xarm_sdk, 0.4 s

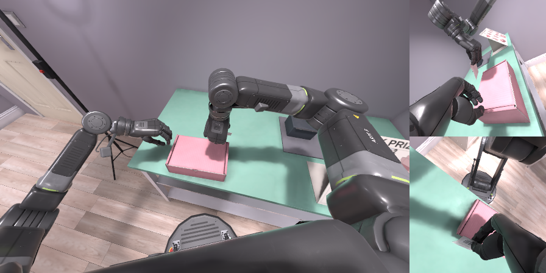R 400 -140 984, 58 -28 -77, -69 34 -64, 0, tips 15 37 125, 21 48 125, 4 51 124, -13 47 122, -28 49 109. L 425 87 940, 7 -34 -94, -4 94 -35, 6, tips 16 -38 123, 21 -58 125, 4 -59 125, -12 -59 122, -27 -60 109. Base. Head -10 50. Camera 83 -13 1388, 61 -11 -79, -17 -98 1
right.set_servo_cartesian([400.0, -140.2, 983.8, -140.1, 0.1, -116.0])
right.set_gripper_position(0)
right.move_thumb(14.8, 37.0, 124.5)
right.move_index(20.7, 48.0, 124.8)
right.move_middle(4.0, 50.8, 124.4)
right.move_ring(-12.9, 47.2, 121.9)
right.move_little(-27.8, 49.1, 109.3)
left.set_servo_cartesian([425.4, 86.7, 940.5, -159.6, 3.1, -176.5])
left.set_gripper_position(54)
left.move_thumb(15.6, -37.7, 123.1)
left.move_index(21.1, -58.1, 124.9)
left.move_middle(4.2, -59.5, 124.7)
left.move_ring(-12.3, -58.8, 121.8)
left.move_little(-27.0, -60.5, 109.4)
base.move(0.0, 0.0, 0.0)
head.move(-10.0, 50.0)

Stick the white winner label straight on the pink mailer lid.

right.set_servo_cartesian([381.3, -43.9, 983.7, -140.2, 0.3, -116.5])
right.set_gripper_position(2)
right.move_thumb(15.3, 43.5, 122.6)
right.move_index(20.7, 45.9, 124.8)
right.move_middle(4.1, 49.1, 123.6)
right.move_ring(-12.9, 47.1, 121.9)
right.move_little(-27.6, 49.4, 109.3)
left.set_servo_cartesian([418.7, 46.6, 942.9, -159.5, 3.9, -186.1])
left.set_gripper_position(33)
left.move_thumb(14.6, -37.7, 124.1)
left.move_index(21.1, -57.4, 125.0)
left.move_middle(4.2, -58.3, 125.1)
left.move_ring(-12.3, -55.8, 121.8)
left.move_little(-28.0, -57.5, 109.4)
